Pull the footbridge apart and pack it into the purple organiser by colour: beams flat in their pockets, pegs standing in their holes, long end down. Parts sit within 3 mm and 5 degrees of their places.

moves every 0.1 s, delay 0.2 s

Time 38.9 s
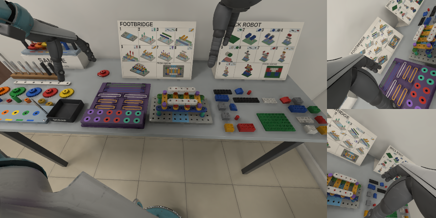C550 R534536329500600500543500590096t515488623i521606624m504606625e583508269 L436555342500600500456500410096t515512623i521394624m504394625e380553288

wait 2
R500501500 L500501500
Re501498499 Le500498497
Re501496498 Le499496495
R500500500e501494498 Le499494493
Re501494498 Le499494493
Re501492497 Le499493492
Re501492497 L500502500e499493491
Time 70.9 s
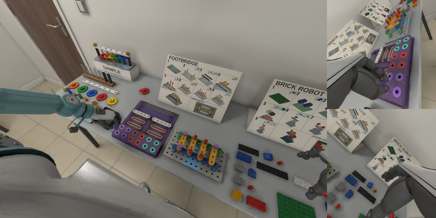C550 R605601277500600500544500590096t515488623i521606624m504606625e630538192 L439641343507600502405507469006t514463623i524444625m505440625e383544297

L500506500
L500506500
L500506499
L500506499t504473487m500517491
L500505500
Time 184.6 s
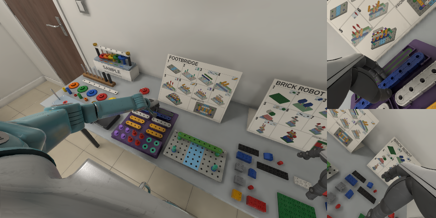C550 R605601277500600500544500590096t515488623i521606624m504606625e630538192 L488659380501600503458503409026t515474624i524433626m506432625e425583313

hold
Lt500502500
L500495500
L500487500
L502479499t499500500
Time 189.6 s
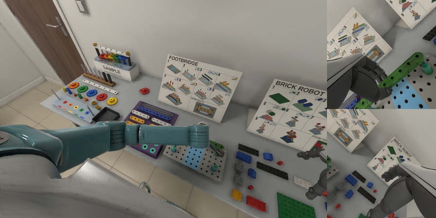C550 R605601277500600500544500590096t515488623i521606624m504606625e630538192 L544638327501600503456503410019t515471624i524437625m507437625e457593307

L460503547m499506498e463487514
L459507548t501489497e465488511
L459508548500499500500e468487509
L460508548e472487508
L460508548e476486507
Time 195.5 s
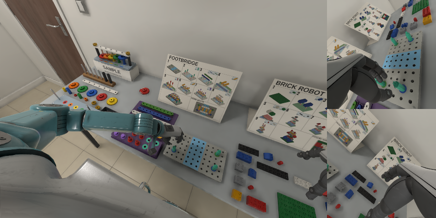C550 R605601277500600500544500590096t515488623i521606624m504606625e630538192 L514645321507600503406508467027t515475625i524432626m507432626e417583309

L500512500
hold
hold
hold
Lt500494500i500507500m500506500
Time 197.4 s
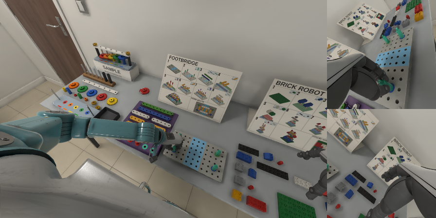C550 R605601277500600500544500590096t515488623i521606624m504606625e630538192 L514652319507600503405507468007t515464623i524443625m506441625e418585308

L490474501t502482493i498511496m500510495
L477472502
L461474504499499500500
L449479504t502480492m500511495
L444484504500499500500t502477491i497512495m500512494
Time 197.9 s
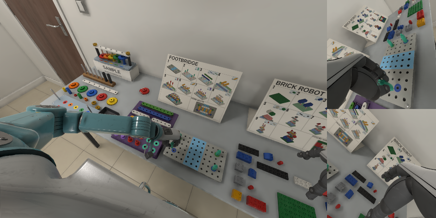C550 R605601277500600500544500590096t515488623i521606624m504606625e630538192 L508640320507600503405508468006t515464623i524444625m505442625e408576309

L446492504500499500500t503475489i496514494m500513493
L453502504t503473488i496515494m500514493
L467511503t502476490i497514494m500513494
L483516502t501482493i498511495m500510495
L495514501i498510496
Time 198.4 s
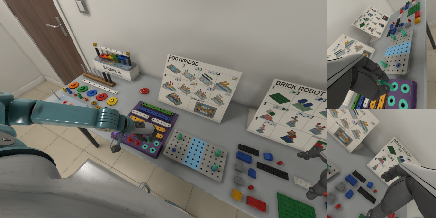C550 R605601277500600500544500590096t515488623i521606624m504606625e630538192 L480636322508600503406508467006t515464623i524444625m507442625e390558302

L499507500
L500502500
hold
hold
L500502500
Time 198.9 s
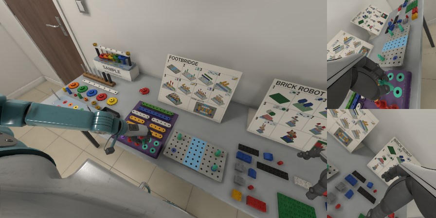C550 R605601277500600500544500590096t515488623i521606624m504606625e630538192 L479640322507600503406508467007t515464623i524444625m507442625e390559302

L500504500
L499505500
L499505500
L499506500
L500506500
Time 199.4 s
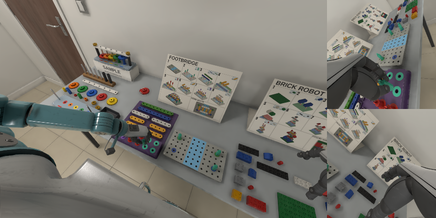C550 R605601277500600500544500590096t515488623i521606624m504606625e630538192 L478642322507600502406508467007t515464623i524444625m507442625e390560302

L500506500
L500506500
L500506500
L500506500
L500506500
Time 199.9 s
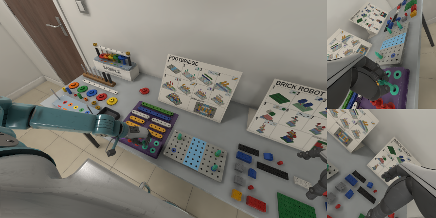C550 R605601277500600500544500590096t515488623i521606624m504606625e630538192 L478645322507600502406508467007t515464623i524444625m507442625e391562302

L500505500
L500505500
L500505500
hold
hold
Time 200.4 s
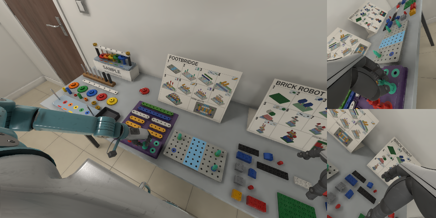C550 R605601277500600500544500590096t515488623i521606624m504606625e630538192 L478648322507600503406508467007t515464623i524444625m507441625e392563302

hold
Lt501491497i499505498m499506498
L500501500t501500500i500501500m500501500
Lt500501500i500499500m500499500
Lt500501500i500498500m500498500
Lt500501500i500497500m500497500
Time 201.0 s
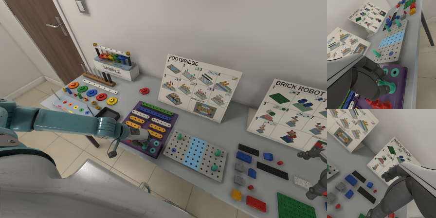C550 R605601277500600500544500590096t515488623i521606624m504606625e630538192 L478649322507600503406508467009t515466624i525443625m507441626e392564302

L500498500t500502500i500497500m500497500
L500490500t500508500i500490500m500492499
L502482500i499491500
L508476502t500505501i499494500m500495500
L517474505m500499500e505493510
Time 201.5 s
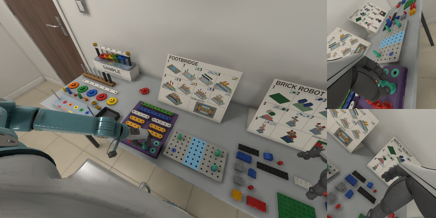C550 R605601277500600500544500590096t515488623i521606624m504606625e630538192 L478645322507600502406508467024t515472624i524434625m507433625e391562302

L534481511
L550491516
L559500518500501500500
L562504519
L560510518500501500500
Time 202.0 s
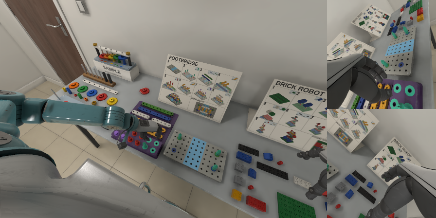C550 R605601277500600500544500590096t515488623i521606624m504606625e630538192 L495637327507600502406508467027t515474625i524432625m507432625e404569311

L555515516
L539522512
L523527507
L509527503
L502522501
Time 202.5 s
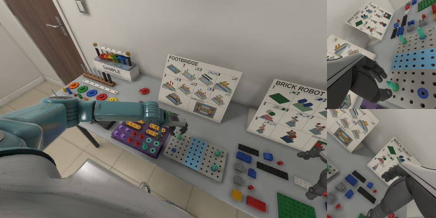C550 R605601277500600500544500590096t515488623i521606624m504606625e630538192 L521645335507600502405507468027t515474625i524432625m507432625e427581316

L500512500
hold
hold
hold
Lt500493500i500505500m500505500
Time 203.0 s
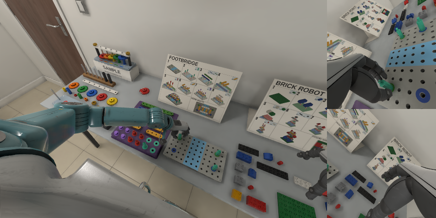C550 R605601277500600500544500590096t515488623i521606624m504606625e630538192 L523652336507600502406508468027t515474625i524432625m507432625e429583315

L499500501
Li500505500
Lt500494500i500505500m500505500
Lt500495500i500505500m500505500
Lt500495500i500505500m500505500
Lt500494498i500503499m500502499
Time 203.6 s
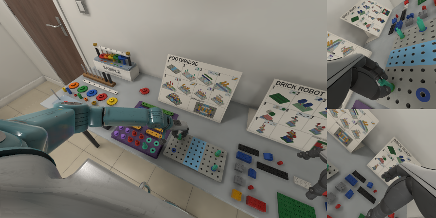C550 R605601277500600500544500590096t515488623i521606624m504606625e630538192 L523652336507600502406508468011t515466625i524440626m507439625e429583315

Lt502482493i499507497m499507496
Lt503472487i498512495m499512494
Lt504470486i497514494m499514493
Lt502478491i498510496m499510496
L501497500t503477490i497511496m499511495
L501492500t502480492i498509497m499509496
